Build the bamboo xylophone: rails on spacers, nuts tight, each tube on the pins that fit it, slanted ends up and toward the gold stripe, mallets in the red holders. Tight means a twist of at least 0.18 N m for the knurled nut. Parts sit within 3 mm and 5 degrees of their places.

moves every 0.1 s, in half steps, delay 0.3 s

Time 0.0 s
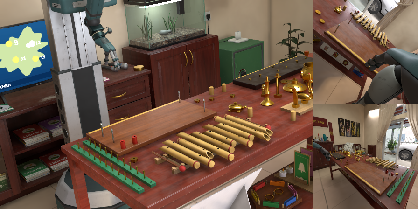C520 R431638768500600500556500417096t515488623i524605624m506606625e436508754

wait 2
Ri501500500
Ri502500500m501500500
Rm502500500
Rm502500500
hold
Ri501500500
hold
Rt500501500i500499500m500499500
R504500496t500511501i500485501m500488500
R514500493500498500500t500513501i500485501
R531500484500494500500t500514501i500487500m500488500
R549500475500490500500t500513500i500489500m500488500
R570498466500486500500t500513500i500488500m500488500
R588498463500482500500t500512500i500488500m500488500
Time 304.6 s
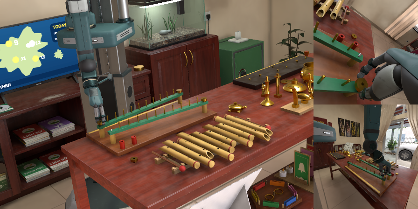C520 R427666663500600500520500402006t504533625i525563626m506544570e416526697

Rt506500500i497500500
Rt502497500i498502500
Rt501495500i499504500
Rt499496499i501503499
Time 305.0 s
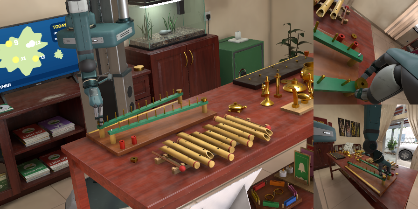C520 R427666663500600500520500402011t515530625i516567626m506544570e416526697

Rt492499500i507501500
Rt485503500i513497500
Rt483508500i515493500
Rt489509500i510492500
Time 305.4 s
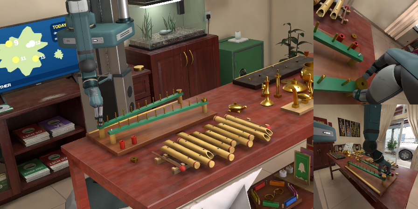C520 R427666663500600500520500402017t515525625i515570625m506544570e416526697

Rt499510499i502491499
Rt508512499i496489498
Rt510512499i493488497
Rt510506500i495492498
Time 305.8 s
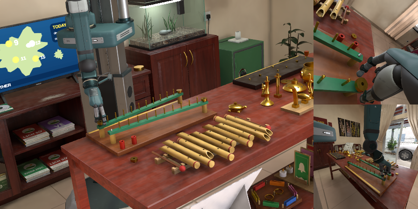C520 R427666663500600500520500402009t498530625i531565626m506544570e416526697

Ri495493497
Rt511506499i495493497
Rt512506498i494493497
Rt512507497i493493497
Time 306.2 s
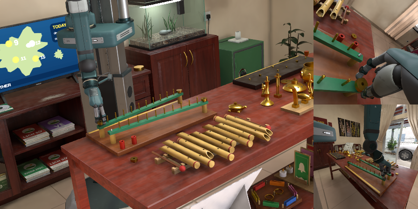C520 R427666663500600500520500402001t501536625i528560626m506544570e416526697

Rt512508497i493492497
Rt512509497i494491497
Rt511511497i495490497
hold
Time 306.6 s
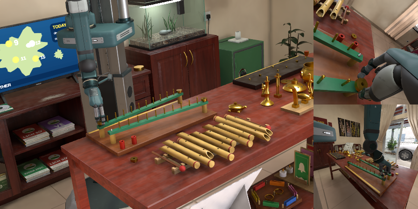C520 R427666663500600500520500402007t507532625i523564626m506544570e416526697

Rt504498500i497502500
Rt503495500i499505500
Rt501495500i499505500
Rt495497500i505503500
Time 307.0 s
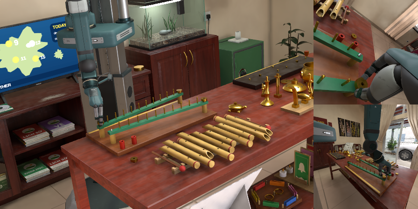C520 R427666663500600500520500402010t515530625i515566626m506544570e416526697

Rt487501500i511499500
Rt483506500i515494500
Rt486508499i513493499
Rt495510499i505492499
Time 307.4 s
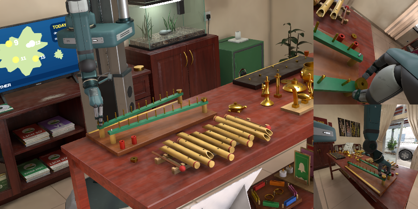C520 R427666663500600500520500402017t515525625i516571626m506544570e416526697

Rt504511499i498490498
Rt509512499i493488497
Rt510507500i494491498
Rt509506500i495493498
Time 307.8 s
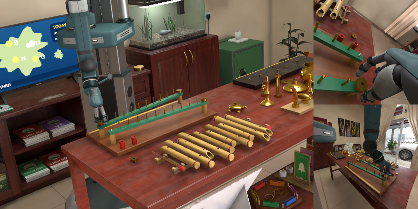C520 R427666663500600500520500402007t498532625i532564625m506544570e416526697

Rt510506499i495493498
Rt511506498i495493497
Rt512507498i494493497
Rt512508497i493492496
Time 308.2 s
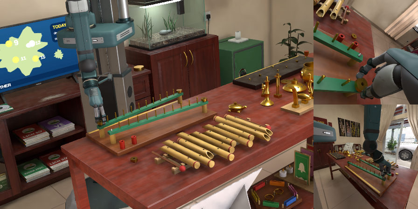C520 R427666663500600500520500402002t502536625i528561626m506544570e416526697

Rt512509497i493492497
Rt512510497i494490497
hold
Rt505499500i497501500
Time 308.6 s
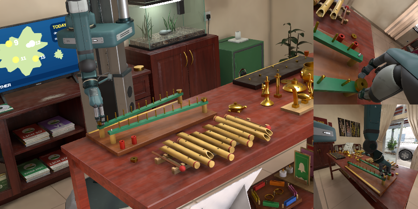C520 R427666663500600500520500402008t508531625i521565625m506544570e416526697

Rt503497500i498504500
Rt502496500i499505500
Rt498497500i502503500
Rt491499500i509500500
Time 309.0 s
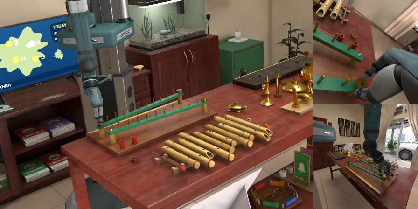C520 R427666663500600500520500402012t515528625i515567626m506544570e416526697

Rt484504500i514496500
Rt484508500i515493500
Rt491509499i509492499
Rt501510499i501490499
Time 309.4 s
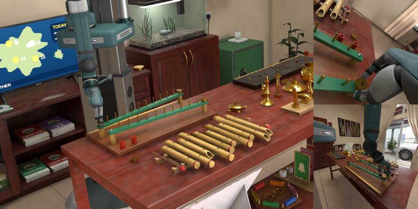C520 R427666663500600500520500402017t510525625i520570626m506544570e416526697

Rt508512499i494488498
Rt509511499i493489497
Rt510507500i494492498
Rt510506499
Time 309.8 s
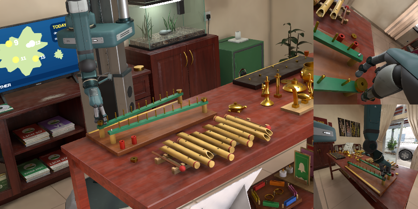C520 R427666663500600500520500402002t500535625i531560625m506544570e416526697

Rt510506499i494493497
Rt511507498i493493496
Rt513508497i493492496
Rt513509497i493491497
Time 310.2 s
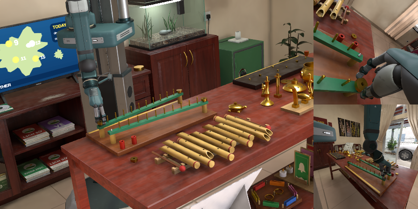C520 R427666663500600500520500402003t502535625i528561626m506544570e416526697

R498500500t513510497i494490497
hold
Rt509513496i498488497
Rt503499500i498502500
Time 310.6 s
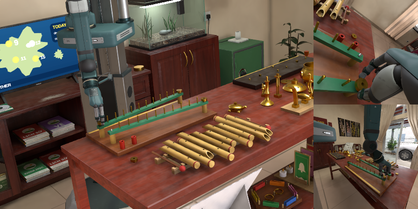C520 R427666663500600500520500402010t509530625i520566626m506544570e416526697

Rt501495500i498505500
Rt499495500i500504500
R500500500t493498499i506502499
Rt487502499i513498499
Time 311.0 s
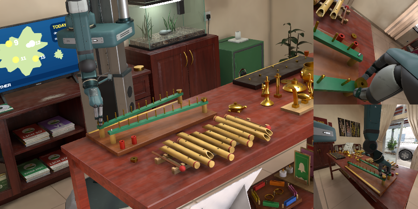C520 R427666663500600500520500402013t516528625i515568626m506544570e416526697

Rt484507500i516494500
Rt488508500i511492500
Rt496510500i503491500
Rt505512499i496489498
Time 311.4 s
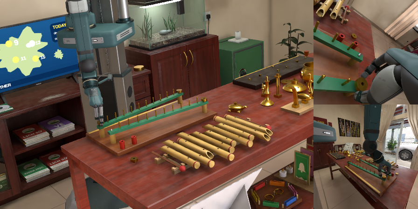C520 R427666663500600500520500402016t506526624i524569625m506544570e416526697

Rt510512499i494488497
Rt510507500i495492498
Rt510505500i495493498
Rt510505499i494493497
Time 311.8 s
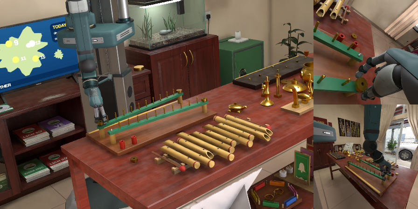C520 R427666663500600500520500402000t500537625i530560625m506544570e416526697

Rt511506498i494493497
Rt512507497i493493496
Rt512508497i493492497
Rt512509497i493491497
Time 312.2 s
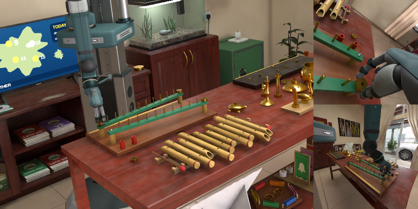C520 R427666663500600500520500402004t503534625i527561626m506544570e416526697

Rt511511497i495490497
hold
Rt504499500i498502500
Rt502496499i499505500
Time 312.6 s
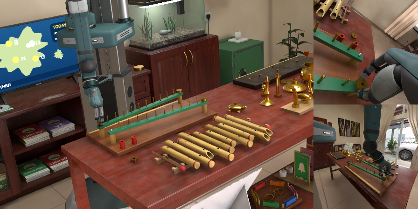C520 R427666663500600500520500402010t511530625i517565626m506544570e416526697

Rt501495500i499505500
Rt496496500i503503500
Rt489500500i510500500
Rt484505500i515495500
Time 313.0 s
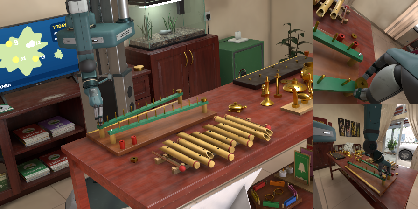C520 R427666663500600500520500402014t516528625i515569626m506544570e416526697

Rt485508500i514492500
Rt493509500i507492500
Rt503511499i499490498
Rt509513499i494488497
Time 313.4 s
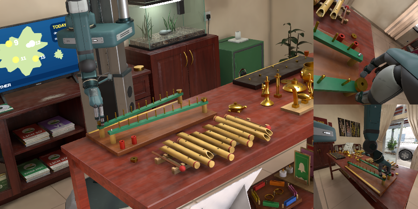C520 R427666663500600500520500402014t503527625i527568626m506544570e416526697

Rt511508500i494491498
hold
Rt510506499i495493497
Rt510506498i494493497
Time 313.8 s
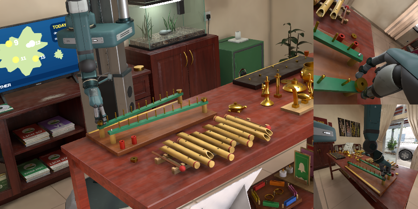C520 R427666663500600500520500402000t501537625i530560625m506544570e416526697

Rt511506498i493493497
Rt512507497i493493497
Rt512509497i493492497
Rt512510497i494491497
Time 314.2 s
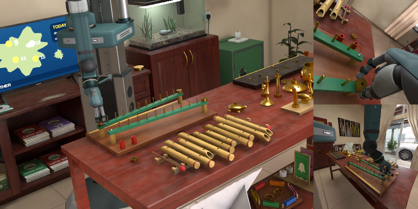C520 R427666663500600500520500402005t504534625i526562626m506544570e416526697

Rt511512497
Rt506500500i497501500
Rt503498500i498503500
Rt502495500i499505500
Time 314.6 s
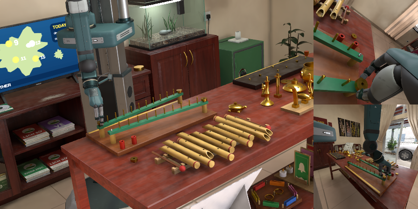C520 R427666663500600500520500402011t512529625i517566626m506544570e416526697

Rt499496499i501504499
Rt492498500i507501500
Rt485503500i513497500
Rt483508500i515493500
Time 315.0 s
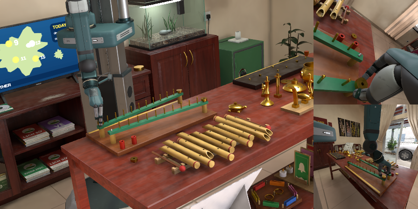C520 R427666663500600500520500402016t516526625i515570626m506544570e416526697

Rt489509499i510492499
Rt499510499i502491499
Rt507512499i496489498
Rt510512499i494488497
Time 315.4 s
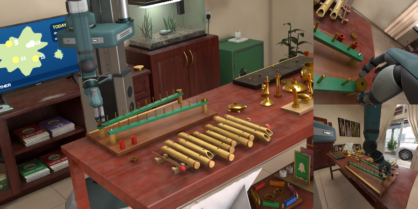C520 R427666663500600500520500402014t502527625i527568626m506544570e416526697

Rt510507500i495492498
Ri495493498
Rt511506499i494493498
Rt511506498i493493497
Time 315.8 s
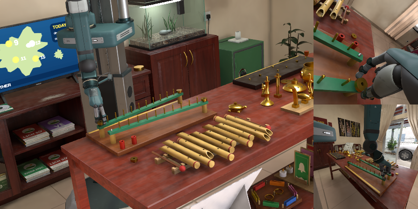C520 R427666663500600500520500402001t501536625i529560625m506544570e416526697

Rt513507497i493492496
Rt513508497i493492496
Rt513510497i494491497
Ri495490497
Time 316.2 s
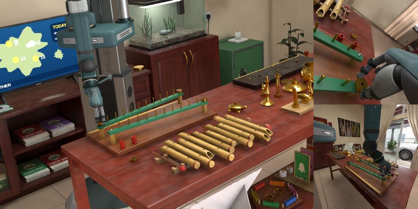C520 R427666663500600500520500402006t504533625i525563626m506544570e416526697

Rt509513496
Rt505499500i498501500
Rt503496499i498504500
Rt501496500i499504500
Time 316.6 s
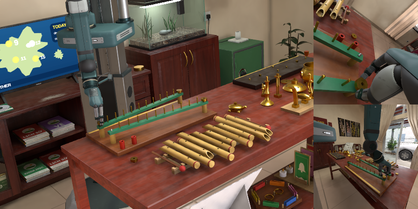C520 R427666663500600500520500402011t513529625i516566626m506544570e416526697

Rt495498500i504502500
Rt488501500i511499500
Rt484506500i516494500
Rt486508500i513493500
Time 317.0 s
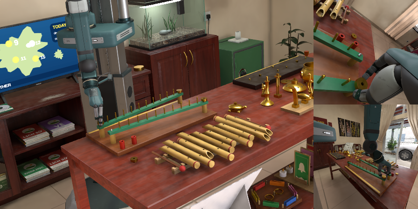C520 R427666663500600500520500402017t516526625i515570626m506544570e416526697

Rt495509499i506492499
Rt504511499i497490498
Rt509513499i493488497
Rt510507500i494491498
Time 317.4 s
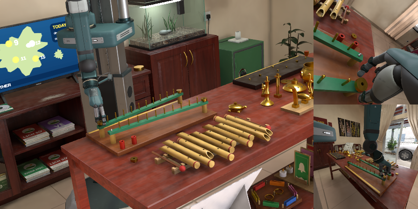C520 R427666663500600500520500402009t498530625i531565626m506544570e416526697

Rt510506500i495492498
Rt511506499i495493497
Rt511507498i494493497
Rt511507498i493492497
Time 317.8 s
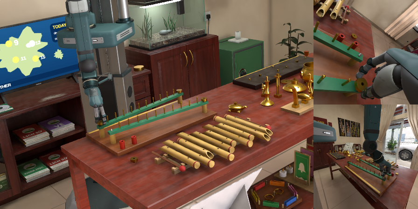C520 R427666663500600500520500402001t501536625i529560625m506544570e416526697

Rt512508497i493492497
Rt512509497i494491497
Rt511511497i495490497
Rt509512496
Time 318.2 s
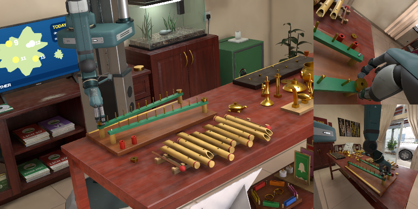C520 R427666663500600500520500402007t506532625i523564626m506544570e416526697

Rt504499500i497501500
Rt502496500i498504500
Rt502495500i499505500
Rt498496500i502504500
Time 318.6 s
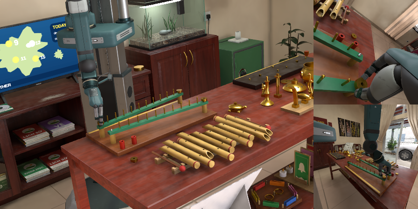C520 R427666663500600500520500402010t515530625i516566626m506544570e416526697

Rt491499500i509501500
Rt484504500i514496500
R500502500t484508500i515492500
Rt491509499i508492499
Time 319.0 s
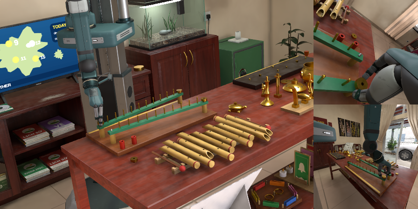C520 R427666663500600500520500402018t515525625i516571626m506544570e416526697

R500500500t500511499i500490498
Rt508512499i495489497
Rt510512499i494489497
Rt510506500i495493498
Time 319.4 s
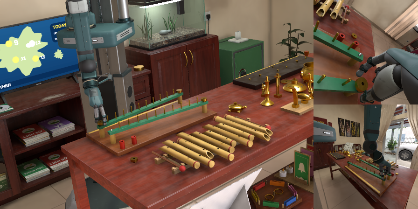C520 R427666663500600500520500402006t498533625i531563625m506544570e416526697

Ri495493498
Rt511505499i494493498
Rt511506498i493493497
Rt512507497i493493497
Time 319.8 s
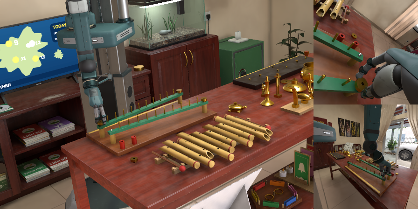C520 R427666663500600500520500402000t501537625i529560625m506544570e416526697

Rt512509497i493492497
Rt512510497i494491497
Rt511511497
hold
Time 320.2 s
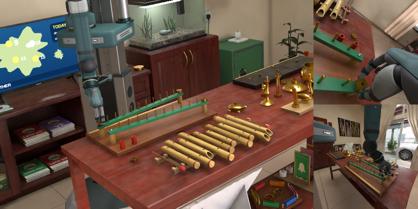C520 R427666663500600500520500402008t507531625i522564626m506544570e416526697

Rt503498500i498503500
Rt502495499i498506500
Rt500495500i499505500
Rt494497500i506502500
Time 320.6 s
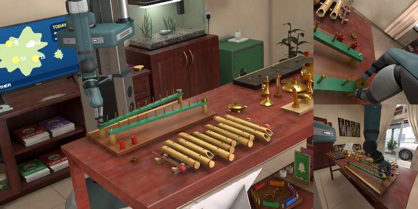C520 R427666663500600500520500402011t515529625i516566626m506544570e416526697

Rt487502500i513498500
Rt484507500i516493500
Rt488509500i511492500
Rt496510499i503491499
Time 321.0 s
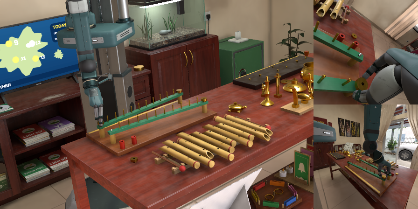C520 R427666663500600500520500402018t512525625i518571626m506544570e416526697

Rt505512499i496489498
Rt510512499i494488497
Rt510507500i495492498
Rt510506499i495493497
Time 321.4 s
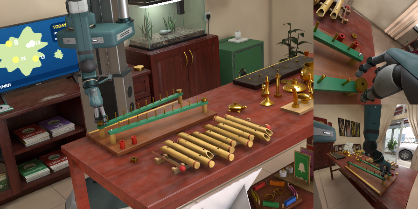C520 R427666663500600500520500402003t499535625i531561625m506544570e416526697

Rt510506499i494493497
Rt511506498i493493497
Rt512507498i493493497
Rt513508497i493492497
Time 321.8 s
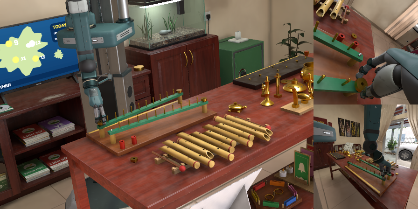C520 R427666663500600500520500402002t502535625i528561626m506544570e416526697

Rt513510497i494491497
Rt512511497i495490497
hold
Rt504500500i497501500
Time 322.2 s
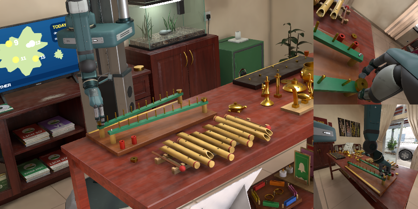C520 R427666663500600500520500402009t508530625i520565626m506544570e416526697

Rt503496500i499504500
Rt501496499i499505499
Rt496497499i503503499
Rt489500500i510500500
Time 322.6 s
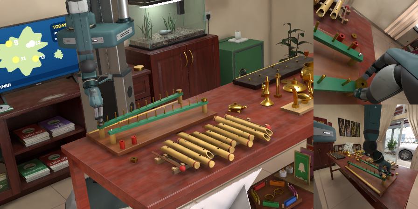C520 R427666663500600500520500402012t515528625i515567626m506544570e416526697

Rt484505500i515495500
Rt485508500i514492500
Rt493509500i507492500
Rt502511499i499490499
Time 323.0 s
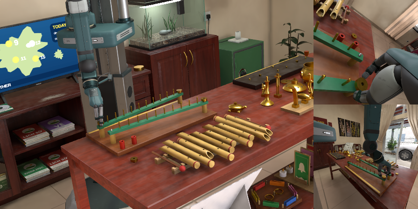C520 R427666663500600500520500402017t509526625i521570625m506544570e416526697

Rt509513499i494488498
Rt511508500i494491498
hold
Rt510506499i494492497
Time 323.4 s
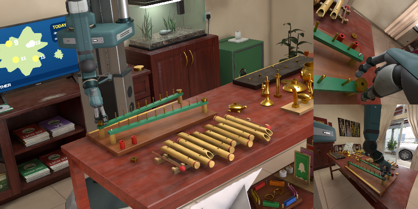C520 R427666663500600500520500402002t500536625i530560625m506544570e416526697

Rt511507498
Rt512507497i493493496
Rt513508497i493492496
Rt513509497i493491497
